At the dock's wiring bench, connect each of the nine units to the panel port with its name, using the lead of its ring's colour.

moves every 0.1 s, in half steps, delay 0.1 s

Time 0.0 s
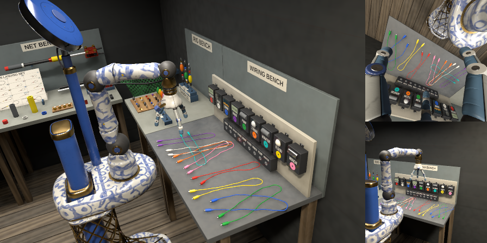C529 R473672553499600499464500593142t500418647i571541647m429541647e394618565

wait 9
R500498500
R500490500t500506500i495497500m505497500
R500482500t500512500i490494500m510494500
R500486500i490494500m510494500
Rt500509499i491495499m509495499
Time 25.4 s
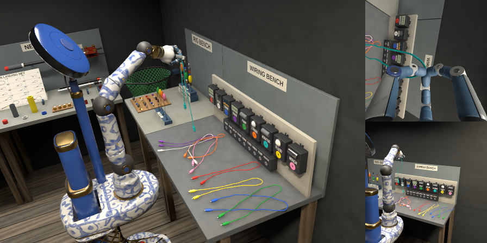C529 R488630651566543562564425483000t500492634i506505635m492504632e396648567

R525554517548532544500
R527556519552534547500
R531558520552534549500
R533556520552534549500
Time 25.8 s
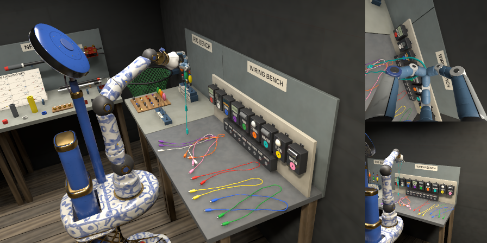C529 R494642655567542561574462445000t500492634i506505635m492504632e396648569

R535550522552534547500
R535548522546532542500
R531550516530522534500
R528550507511512521500
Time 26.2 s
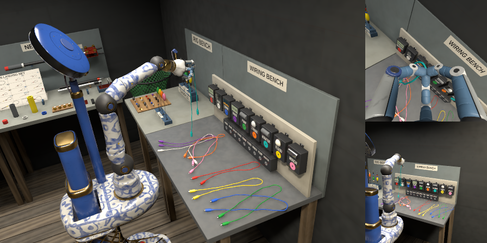C529 R501653660568543560563509423000t500492634i506505635m492504632e400648571

R522552491497506514500
R519552479494502510500
R520548469492502508500
R522546465490502508500
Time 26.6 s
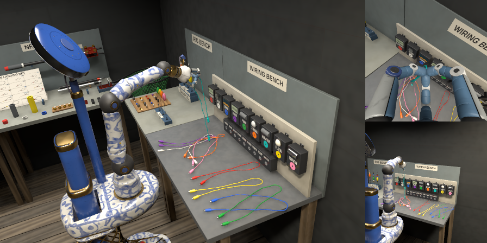C529 R505663658566549557559514420000t500492634i506505635m492504632e402648572

R524546465490500510500
R526544461490500510500
R530550453487502511500
R535558446485502511500
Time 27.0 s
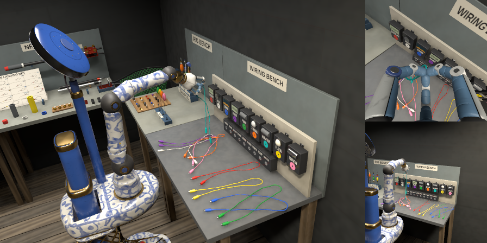C529 R511675649562558552557512419000t500492634i506505635m492504632e405648572

R539564440485502513500
R541564436483502513500
R543564434483502513500
R543566436483502513500
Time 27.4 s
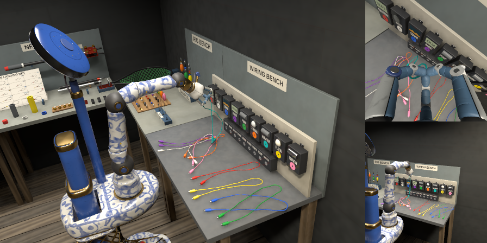C529 R519689635557570544555508417000t500492634i506505635m492504632e411649573

R541566436483502513500
R541566436483502515500
R541566436485502515500
R541568438485502513500
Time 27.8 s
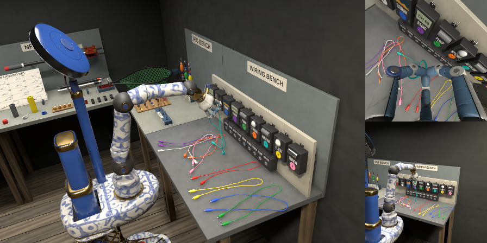C529 R528704621549580535553504416000t500492634i506505635m492504632e422651574

R541568438483502513500
R539568440483502513500
R539570440483502513500
R539572440483502513500
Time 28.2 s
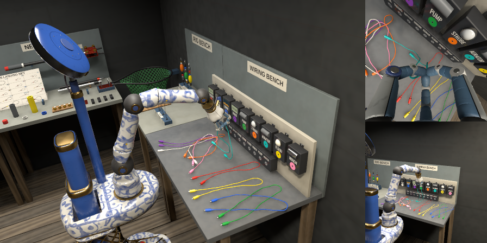C529 R536719607541588525552500415000t500492634i506505635m492504632e434655574

R539572442483502513500
R539572442483502513500
R539572444483502511500
R537574442483502513500
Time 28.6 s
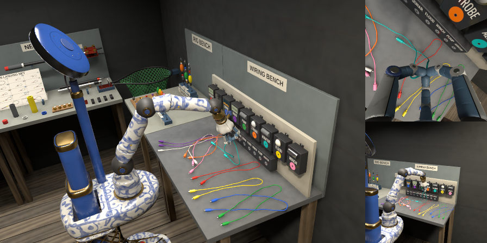C529 R544735594531594513552495415000t500492634i506505635m492504632e447662575

R537574444485502513500
R537574444485502511500
R537574446488502507500
R535576446492502504500
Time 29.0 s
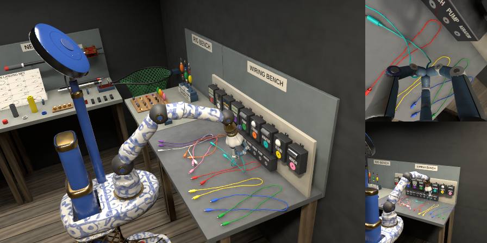C529 R552751582522598502551490415000t500492634i506505635m492504632e461673574

R530572449
R526568457498500500500
R517558471
R511548483
